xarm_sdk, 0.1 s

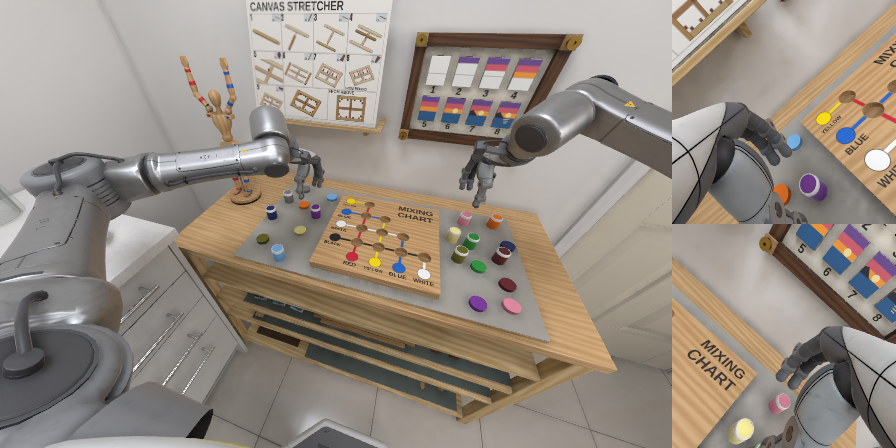R 710 -156 195, 1 -1 -100, 99 15 1, 61, tips 12 9 134, 26 86 136, 6 87 135, -11 43 72. L 675 277 145, 0 0 -100, -98 19 0, 61, tips 12 -10 134, 26 -86 135, 6 -86 135, -11 -43 72. Base. Camera 136 26 530, 71 22 -67, 30 -95 0
right.set_servo_cartesian([709.9, -155.6, 194.8, 179.7, 0.4, 98.6])
right.set_gripper_position(496)
right.move_thumb(11.9, 9.5, 133.9)
right.move_index(25.6, 85.9, 135.6)
right.move_middle(6.4, 86.6, 135.4)
right.move_ring(-11.0, 43.2, 71.5)
left.set_servo_cartesian([674.5, 276.9, 145.4, 179.9, 0.0, -100.7])
left.set_gripper_position(498)
left.move_thumb(11.9, -9.5, 133.9)
left.move_index(25.7, -86.4, 135.5)
left.move_middle(6.3, -86.5, 135.3)
left.move_ring(-11.0, -43.3, 71.6)
base.move(0.0, 0.0, 0.0)

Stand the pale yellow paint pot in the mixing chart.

right.set_servo_cartesian([718.2, -161.7, 142.8, 179.3, -0.2, 101.1])
right.set_gripper_position(458)
right.move_thumb(11.9, 16.0, 133.5)
right.move_index(25.1, 81.8, 135.1)
right.move_middle(6.4, 82.4, 134.4)
right.move_ring(-11.0, 43.2, 70.5)
left.set_servo_cartesian([696.4, 277.1, 106.5, 181.0, -0.1, -103.4])
left.set_gripper_position(459)
left.move_thumb(11.9, -16.0, 133.5)
left.move_index(25.1, -82.3, 135.0)
left.move_middle(6.3, -82.4, 134.3)
left.move_ring(-11.0, -43.3, 70.6)
base.move(0.0, 0.1, 0.0)
